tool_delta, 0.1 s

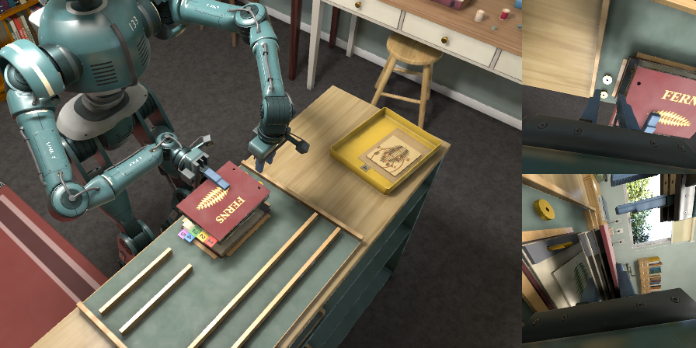R -98 987 781, 77 12 -63, 9 -99 -7, 26. L 7 948 836, -13 99 11, -64 0 -77, 29. Base. Camera 1085, 0 76 65, 100 0 0

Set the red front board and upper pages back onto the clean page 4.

R501498500500500500497 L500500500 B500500500
